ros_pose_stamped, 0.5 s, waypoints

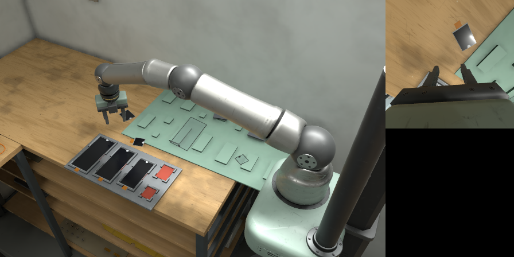R 769 -43 50, 6 -6 -100, -74 -68 -1, 54. Base. Camera -19 728 990, 36 -63 -69, -87 -49 -1
pose: {position: {x: 0.7688, y: -0.0425, z: 0.0501}, orientation: {x: 0.915, y: -0.401, z: 0.041, w: 0.015}}
gripper: {position: 0.0536}
base: {forward: 0.0000, left: 0.0000, turn_left: 0.000}

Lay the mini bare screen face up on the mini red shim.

pose: {position: {x: 0.7777, y: -0.1235, z: 0.0478}, orientation: {x: 0.979, y: -0.189, z: 0.070, w: 0.013}}
base: {forward: 0.0000, left: 0.0002, turn_left: 0.000}
